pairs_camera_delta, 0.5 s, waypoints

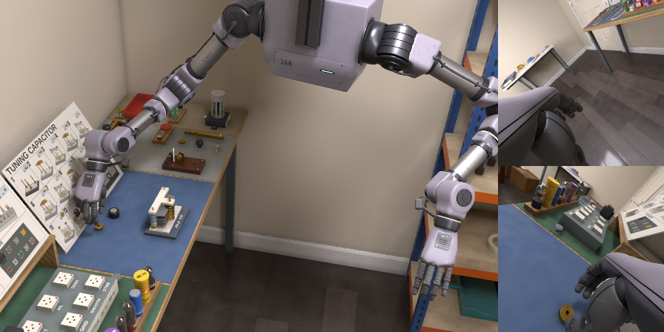R -455 149 1728, -4 83 56, -20 54 -82, 37, tips 15 21 124, 23 73 125, 5 73 125, -11 40 66, -27 38 60. L 446 283 1463, -4 83 56, 43 -49 76, 96, tips 15 12 123, 26 -105 124, 5 -106 125, -16 -106 122, -40 -102 103. Base. Camera 1158, 4 -83 -56

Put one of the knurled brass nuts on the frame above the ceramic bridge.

R: position x=+0 y=+31 z=+21 rotation rx=+0.0 ry=+0.1 rz=+0.0 thumb thumb_x=+0 thumb_y=+0 thumb_z=+0 index index_x=+0 index_y=-1 index_z=+0 middle middle_x=+0 middle_y=-1 middle_z=+0 ring ring_x=+0 ring_y=+0 ring_z=+0 little little_x=+0 little_y=+0 little_z=+0 | L: position x=+0 y=+0 z=+0 | base forward=+0 left=+0 turn_left=+0.0
